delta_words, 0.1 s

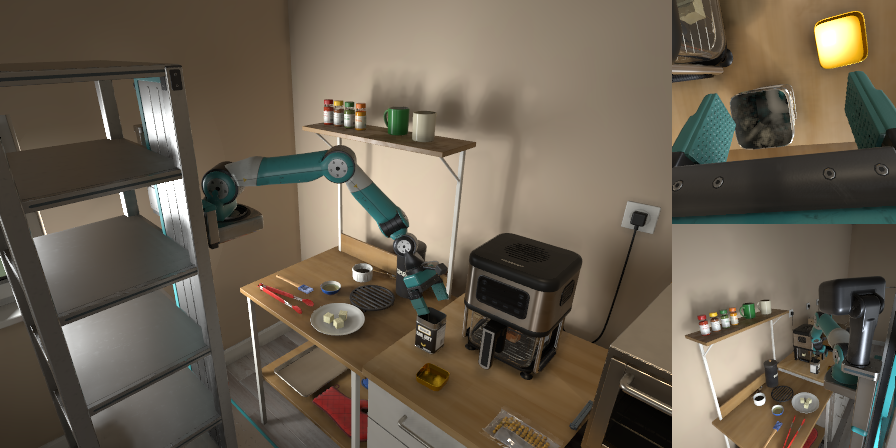R 274 712 1071, 40 83 -39, -70 0 -72, 94. Camera 950, -1 39 92, 100 2 0

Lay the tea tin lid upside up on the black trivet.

R left 20 down 4 near 42 tipnear 5 ccw 1 tipright 5
